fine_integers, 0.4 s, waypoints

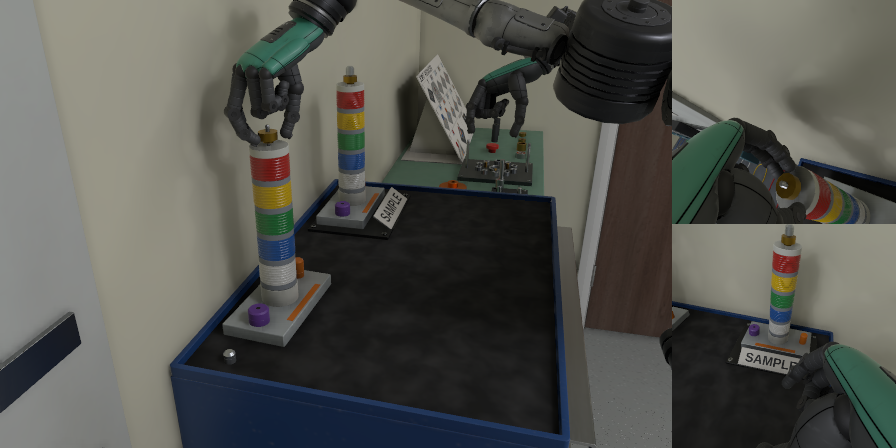R 426 -252 171, 7 49 -87, 99 -14 0, 39, tips 15 9 125, 15 84 126, 6 44 74, -10 40 66, -21 39 59. L 687 146 261, 1 1 -100, -71 -70 -2, 31, tips 15 -24 124, 24 -69 125, 7 -70 125, -10 -39 64, -22 -41 58. Base. Camera 399 823 461, 26 -87 -41, -96 -28 -3
42560,-25203,17092,-20777,-17966,-5474,3937,1542,936,12452,1524,8380,12565,649,4366,7439,-1004,4011,6566,-2144,3904,5919,68664,14554,26102,-28830,12104,-74,3064,1542,-2401,12407,2362,-6933,12490,652,-6998,12510,-979,-3949,6444,-2182,-4053,5776,0,0,0

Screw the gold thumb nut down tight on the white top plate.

42632,-25161,17057,-20779,-17964,-5476,4016,1547,947,12454,1526,8396,12566,651,4371,7371,-1010,4028,6573,-2112,3902,5918,68719,14361,26102,-28819,12135,-46,2338,1542,-2801,12408,2362,-6634,12490,652,-6499,12510,-979,-3948,6547,-2090,-3939,5999,2,-57,0
